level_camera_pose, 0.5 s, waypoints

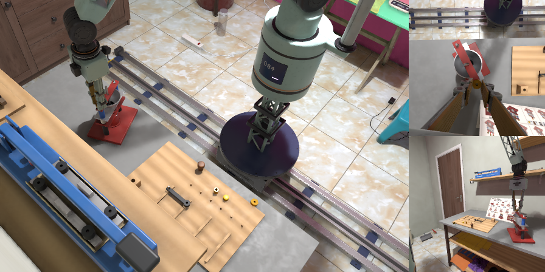R -323 1039 909, 0 100 0, 65 0 -76, 27. Camera 1262, 6 80 59, 100 -7 0
R419760477500600500565500424027

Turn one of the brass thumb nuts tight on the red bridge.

R419759478500600500565500424038
